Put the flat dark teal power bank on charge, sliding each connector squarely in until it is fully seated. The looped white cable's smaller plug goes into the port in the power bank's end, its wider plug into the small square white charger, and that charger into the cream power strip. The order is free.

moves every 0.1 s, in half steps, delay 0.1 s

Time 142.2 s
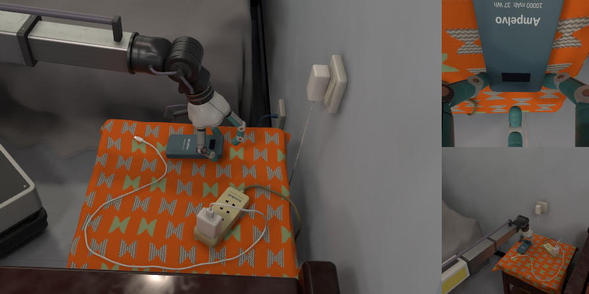C547 R517693431538593497553481582060t500457647i537524647m477513644e469637437

R500440500499500503500e495454502
R500442500e498454501
R500442500e500454500
R500442500e500454500
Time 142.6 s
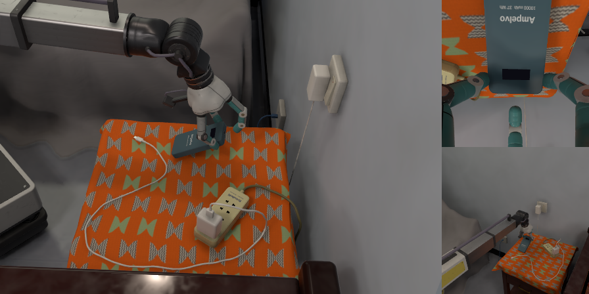C547 R516682431539592497553481583060t500457647i537524647m477513644e468627437

R500444500i489483496e500454500
R500444500e500454500
R500448500e502454499
R500458500e506456499
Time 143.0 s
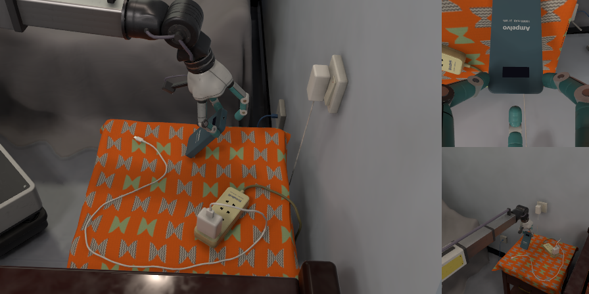C547 R517673431539592496553481583060t500456647i537523647m477513644e468617438

R500474500e505472498
hold
hold
hold
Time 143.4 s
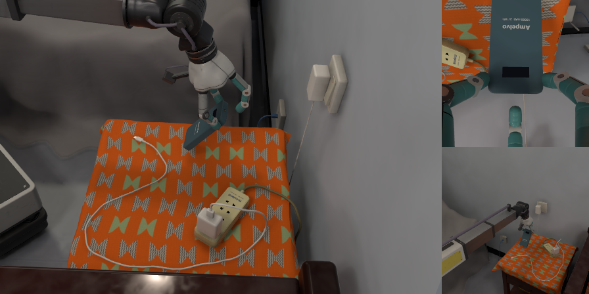C547 R517668431537593497553482583060t500456647i537523647m477513644e469611437

hold
R497490499500500489500
R498482496500500480500
R497474497499498474500
